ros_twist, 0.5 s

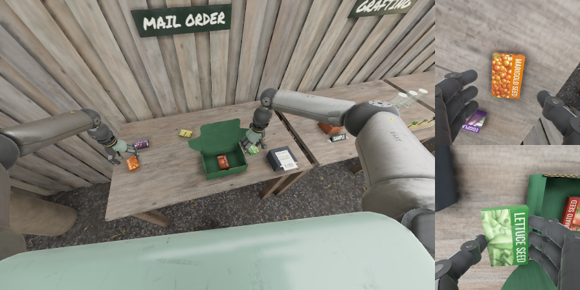R 557 -240 123, 1 1 -100, -26 97 1, 50, tips 0 -34 145, 23 33 147, 0 33 147, -23 33 147. L 582 453 75, 0 0 -100, -47 88 0, 77, tips 0 48 145, 23 -46 147, 0 -47 147, -23 -46 147. Base. Head -6 55. Camera 128 -7 781, 57 -6 -82, -10 -99 0

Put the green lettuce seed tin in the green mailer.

right_twist: {linear: {x: -0.045, y: 0.222, z: -0.009}, angular: {x: -0.01, y: 0.01, z: -0.16}}
right_gripper: {position: 0.035}
right_thumb: {thumb_x: 0.000, thumb_y: 0.000, thumb_z: 0.000}
right_index: {index_x: 0.000, index_y: 0.000, index_z: 0.000}
right_middle: {middle_x: 0.000, middle_y: 0.000, middle_z: 0.000}
right_ring: {ring_x: 0.000, ring_y: 0.000, ring_z: 0.000}
left_twist: {linear: {x: 0.000, y: 0.001, z: -0.001}, angular: {x: 0.00, y: 0.00, z: 0.00}}
left_gripper: {position: 0.078}
left_thumb: {thumb_x: 0.000, thumb_y: 0.000, thumb_z: 0.000}
left_index: {index_x: 0.000, index_y: 0.000, index_z: 0.000}
left_middle: {middle_x: 0.000, middle_y: 0.000, middle_z: 0.000}
left_ring: {ring_x: 0.000, ring_y: 0.000, ring_z: 0.000}
cmd_vel: {linear: {x: 0.000, y: 0.000}, angular: {z: 0.000}}
head: {pan: 0.00, tilt: 0.00}
